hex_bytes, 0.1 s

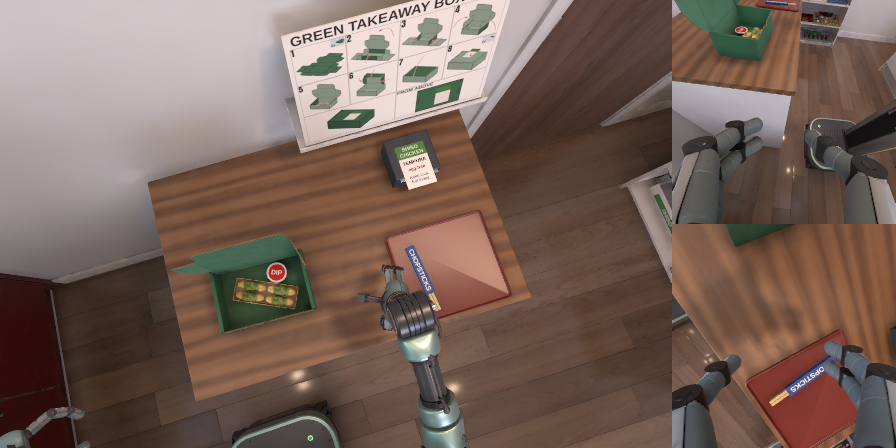R 115 1030 55, -7 98 20, 11 -19 97, 91, tips 0 -56 145, 12 52 146, -12 52 146. L -539 995 -230, 69 69 24, 35 -3 -93, 46, tips 0 32 146, 12 -31 147, -12 -31 147. Base. Camera 1147, 0 98 21, 100 0 0

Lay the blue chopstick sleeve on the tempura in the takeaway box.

7A48087FD8028198BB6A980081E7F58007CE7BE8007CE7BE800800800800800800A3D800800800800800800800800800800800800
